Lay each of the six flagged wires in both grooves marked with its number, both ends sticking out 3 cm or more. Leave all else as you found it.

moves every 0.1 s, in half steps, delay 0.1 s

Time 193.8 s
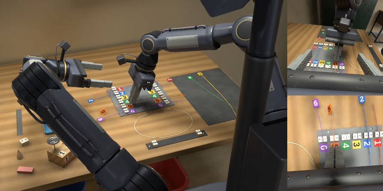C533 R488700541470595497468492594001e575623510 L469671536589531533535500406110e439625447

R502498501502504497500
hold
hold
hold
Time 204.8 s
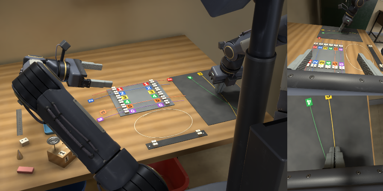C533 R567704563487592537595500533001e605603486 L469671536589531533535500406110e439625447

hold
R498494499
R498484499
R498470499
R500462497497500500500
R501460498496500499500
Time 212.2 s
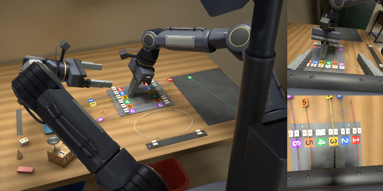C533 R486703557462593499464486592001e573632515 L468671536589531533535500406110e439625447

hold
hold
hold
R503498500500500500515
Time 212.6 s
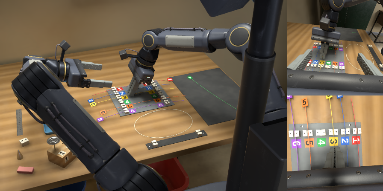C533 R486703557462593499464486592001e573632515 L468671536589531533535500406110e439625447

hold
hold
hold
hold
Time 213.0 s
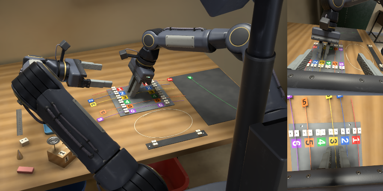C533 R487703557463593499464487592016e573632515 L468671536589531533535500406110e439625447

hold
R502476497499500502493
R505454496499502502500
R518450498500508500500
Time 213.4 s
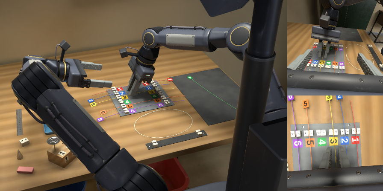C533 R487700557462592499465487593016e573631515 L468671536589531533535500406110e439625447

R536460501500518500500
R565470501497534500500
R590478500494546501500
R605488500493552503500
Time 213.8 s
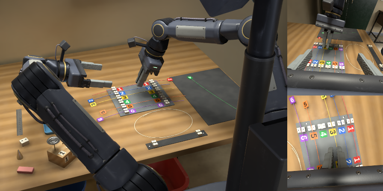C533 R494692557462592504478487597008e580623511 L468671536589531533535500406110e439625447

R614494501492558504500
R619498500492560504500
R619498500495560504500
R619500500495562504500
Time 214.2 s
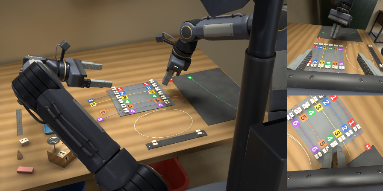C533 R521691558464592516526493596008e596612501 L468671536589531533535500406110e439625447

R616500501495560504500
R619506500497558505500
R613512499498556506500
R594520498497548505500
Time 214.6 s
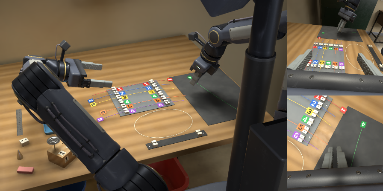C533 R543692558469591527561497579008e606604487 L469671536589531533535500406110e439625447

R574526498498538503500
R554526499499528502500
R534518500500516500500
R516508499500506500500
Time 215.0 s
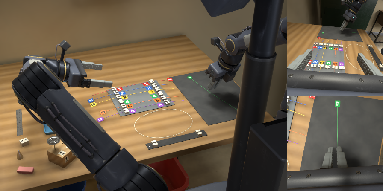C533 R560697558476591534582500558008e610602482 L469671536589531533535500406110e439625447

hold
hold
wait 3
R498500499
hold
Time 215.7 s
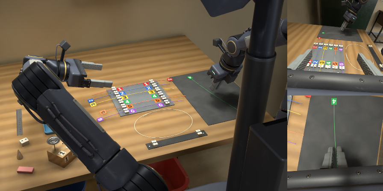C533 R562698558477591535583500555008e610602482 L469671536589531533535500406110e439625447

hold
hold
R501498498500500500492
hold
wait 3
